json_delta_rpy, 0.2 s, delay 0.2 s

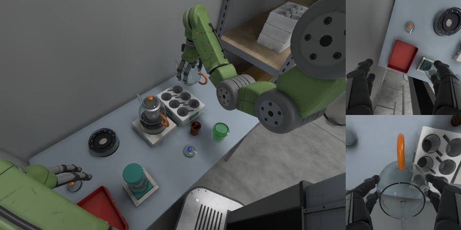R 394 -501 134, 0 -1 -100, 29 96 -1, 98, tips 19 -58 147, 18 55 147, -18 55 147, -18 -58 147. L 504 159 236, 0 0 -100, -13 -99 0, 126, tips 18 74 147, 18 -74 147, -18 -74 147, -18 74 147. Base. Camera 234 121 675, 21 -54 -81, -93 -38 1

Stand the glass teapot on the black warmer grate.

{"right": {"position": {"x": 27.2, "y": 35.1, "z": 29.2}, "rotation": {"roll": -0.4, "pitch": 0.0, "yaw": 7.3}, "grip": 0.66}}
